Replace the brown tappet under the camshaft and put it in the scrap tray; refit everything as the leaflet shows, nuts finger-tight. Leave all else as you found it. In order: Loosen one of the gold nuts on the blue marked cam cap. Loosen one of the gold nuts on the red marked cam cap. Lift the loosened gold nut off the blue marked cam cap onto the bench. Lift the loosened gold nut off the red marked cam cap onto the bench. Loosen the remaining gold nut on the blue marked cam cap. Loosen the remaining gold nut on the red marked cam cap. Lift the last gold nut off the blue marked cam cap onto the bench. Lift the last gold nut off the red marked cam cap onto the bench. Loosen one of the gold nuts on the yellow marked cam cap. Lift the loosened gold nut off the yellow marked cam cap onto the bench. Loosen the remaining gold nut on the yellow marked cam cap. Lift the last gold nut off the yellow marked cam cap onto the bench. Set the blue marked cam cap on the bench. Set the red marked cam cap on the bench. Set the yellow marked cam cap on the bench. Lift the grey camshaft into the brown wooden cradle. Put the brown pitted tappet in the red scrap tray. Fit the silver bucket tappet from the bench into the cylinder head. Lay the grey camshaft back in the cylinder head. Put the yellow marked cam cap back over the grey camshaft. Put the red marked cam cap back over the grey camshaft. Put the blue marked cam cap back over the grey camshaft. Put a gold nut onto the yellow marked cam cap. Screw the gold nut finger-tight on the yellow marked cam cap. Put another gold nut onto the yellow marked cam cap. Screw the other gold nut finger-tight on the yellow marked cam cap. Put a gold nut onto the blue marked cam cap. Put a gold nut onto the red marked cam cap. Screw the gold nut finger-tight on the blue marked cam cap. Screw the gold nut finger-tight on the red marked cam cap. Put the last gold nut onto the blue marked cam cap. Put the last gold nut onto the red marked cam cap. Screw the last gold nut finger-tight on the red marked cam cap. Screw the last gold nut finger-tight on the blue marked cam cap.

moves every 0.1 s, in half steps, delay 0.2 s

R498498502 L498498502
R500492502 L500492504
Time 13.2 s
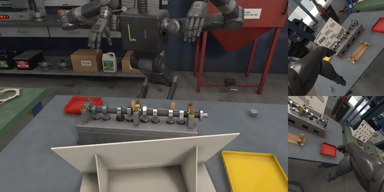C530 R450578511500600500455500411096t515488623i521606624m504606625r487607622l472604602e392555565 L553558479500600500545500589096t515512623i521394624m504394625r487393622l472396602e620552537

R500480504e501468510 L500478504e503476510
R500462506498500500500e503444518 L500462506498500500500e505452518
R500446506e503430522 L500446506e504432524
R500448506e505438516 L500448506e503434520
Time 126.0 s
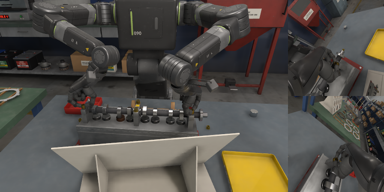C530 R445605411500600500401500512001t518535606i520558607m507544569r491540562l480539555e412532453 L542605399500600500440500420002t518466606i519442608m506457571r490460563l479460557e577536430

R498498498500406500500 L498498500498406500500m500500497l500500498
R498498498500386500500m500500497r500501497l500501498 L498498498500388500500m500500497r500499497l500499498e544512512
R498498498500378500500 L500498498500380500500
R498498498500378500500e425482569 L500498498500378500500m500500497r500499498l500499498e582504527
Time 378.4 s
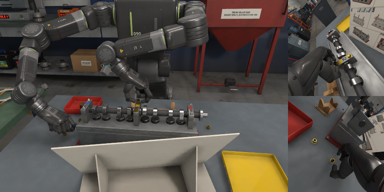C530 R415641419500600500599500487023t516521606i517573608m507543574r490540566l478539559e381557486 L495606418500600500401500512009t518470606i518436608m506457574r490460566l479461559e545542430

Lt500496500i500505500
R502498502 Lt500495500
Li501506500
Li501506500
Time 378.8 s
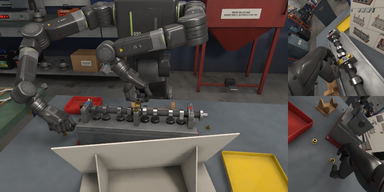C530 R415641420501600500599499487023t516521606i517573608m507543574r490540566l478539559e381557486 L495606419500600500401500512006t518469606i518438608m506457574r490460566l479461559e544541430

Lt500503500i500501499
Lt500500498i500503497m500500499r500500499l500500499
Lt501496497i501505496m500500497r500500497l501500497
Lt501494497i502507496
L502498502498510500500m500500497r500500497l501499497
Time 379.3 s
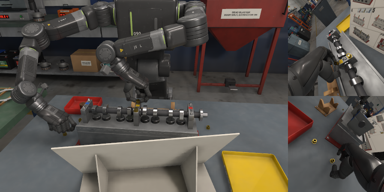C530 R415641420500600500599500487023t516521606i517573608m507543574r490540566l478539559e381557486 L495606418500600500401500512003t518467606i518441608m506457574r490460565l478461559e545541430

L502498502498532500500t500494498i501508497m500500497r500500497l501499497e502482500
L504498499500560500500m500500497
L504498499500590500500m500500497r500500497l500500498
L504498499500612500500m500500497r500500497l500500498e546456496
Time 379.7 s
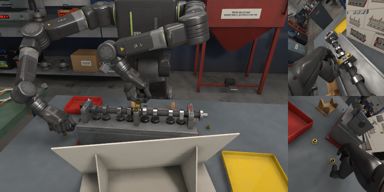C530 R415641420500600500599500487023t516521606i517573608m507543574r490540566l478539559e381557486 L496606418500600499403500526001t518465605i519442608m506457570r490460561l479460555e545540430

Re500502500 L504498499500620500500m500500497l500500498
L502498498500622500500e574454498
L502500500500622500500t501493497i502510495m500500497r500499498l500499499
L500496500500622500500e594466507
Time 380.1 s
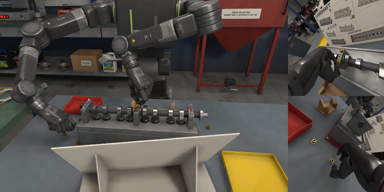C530 R415641419501600500599499487023t516521606i517573608m507543574r490540566l478539559e381556486 L496606418500600500447500585001t517466606i518442608m506456566r490460558l479460553e554532429

L500498500500620500500
L500498500500620500500i502509495m500499499r499499499l500499499e597482517
L498500500500618500500
L498500502502610502500e557474520
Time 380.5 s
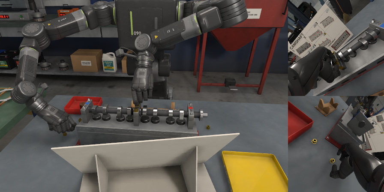C530 R415641420500600500599500487023t516521606i517573608m507543574r490540566l478539559e381557486 L496606417500600500527500596002t518466606i518442608m506456563r491459557l479459552e572526431

L499500504502584502500m500499500r500498499
L499498504500556502500
L499498504500544502500e493466507
L501498506500542500500
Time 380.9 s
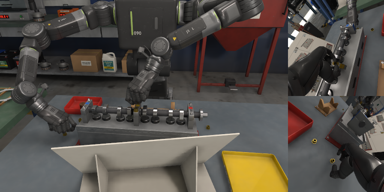C530 R415641420500600500599500487023t516521606i517573608m507543574r490540566l478539559e381557486 L495606417500600500581500559002t518466606i519442608m506455563r490457556l478459551e585521434

L501498506500540500500e471458506
L501498504500538500500e486484502
L498498502500540500500
L499498504500540500500e533566489
